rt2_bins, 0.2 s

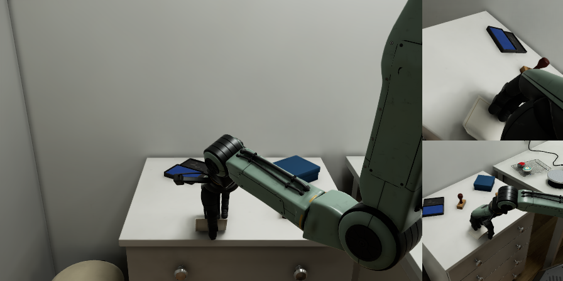R 550 -21 21, -3 4 -100, 81 -59 -5, 66, tips 20 13 148, 27 99 150, 5 98 149, -16 99 146. Camera -179 562 630, 72 -58 -38, -63 -78 -1

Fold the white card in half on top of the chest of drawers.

0 128 128 129 137 140 130 107 128 128 128 128 128 128 128 128 128 128 128 128
